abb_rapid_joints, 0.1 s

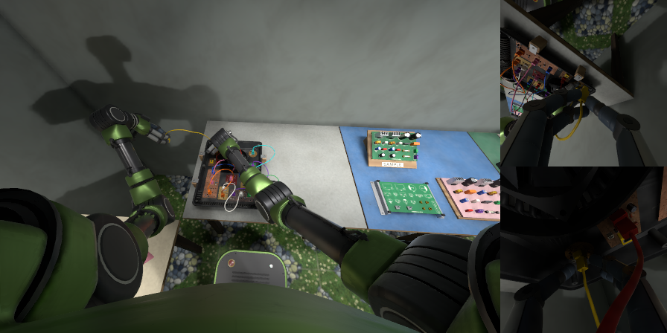R joints -38 39 50 -25 -53 -91, 662 234 47, 16 52 -84, -87 48 13, 27, tips 0 -21 145, 12 16 147, -12 31 147. L joints 33 26 100 25 -90 -159, 599 411 199, 17 -53 -83, 84 52 -15, 0, tips 0 10 147, 12 -11 144, -12 2 138. Torso joints 611. Base. Camera 103 7 802, 52 3 -85, 6 -100 0
T_ROB_R: MoveAbsJ [-37.6,39.2,50.3,-25.5,-52.9,-90.6], vmax, fine, tool0;
T_ROB_R: g_MoveTo 27.3;
T_ROB_R: Set_thumb [0.0,-20.8,145.1];
T_ROB_R: Set_index [11.5,16.3,146.8];
T_ROB_R: Set_middle [-11.5,31.0,146.6];
T_ROB_L: MoveAbsJ [32.9,25.5,99.8,25.1,-89.6,-158.8], vmax, fine, tool0;
T_ROB_L: g_MoveTo 0.0;
T_ROB_L: Set_thumb [0.0,9.6,146.6];
T_ROB_L: Set_index [11.5,-11.0,143.9];
T_ROB_L: Set_middle [-11.5,1.6,138.5];
Set_torso [611.0];
Set_base [0.0,0.0,0.0];

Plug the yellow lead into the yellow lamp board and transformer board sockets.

T_ROB_R: MoveAbsJ [-36.2,36.3,59.8,-22.7,-58.4,-95.5], vmax, fine, tool0;
T_ROB_R: Set_thumb [0.0,-21.3,145.2];
T_ROB_R: Set_index [11.5,16.0,146.8];
T_ROB_R: Set_middle [-11.5,31.1,146.5];
T_ROB_L: MoveAbsJ [32.9,25.5,99.9,25.1,-89.6,-158.8], vmax, fine, tool0;
T_ROB_L: Set_thumb [0.0,-11.2,136.5];
T_ROB_L: Set_index [11.5,13.1,130.8];
T_ROB_L: Set_middle [-11.5,4.9,135.9];
Set_base [-0.1,-0.2,0.0];
